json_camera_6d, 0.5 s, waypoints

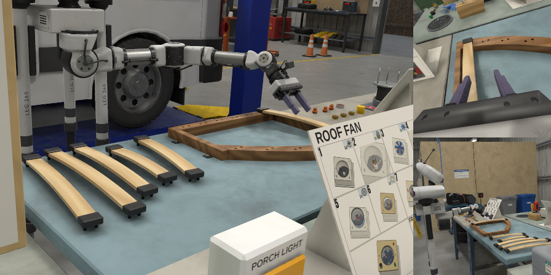R 324 -97 1595, 49 79 -37, -75 17 -64, 52. Base. Camera 479, 6 -95 -31
{"arm": {"position": [0.324, -0.097, 1.595], "rotation": [0.438, -0.591, -0.678, -0.753, 0.170, -0.635], "gripper": 0.052}, "base": [0.000, 0.000, 0.000]}

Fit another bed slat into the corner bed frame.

{"arm": {"position": [0.182, -0.070, 1.487], "rotation": [0.441, -0.589, -0.677, -0.753, 0.167, -0.637], "gripper": 0.062}, "base": [0.000, 0.000, 0.000]}
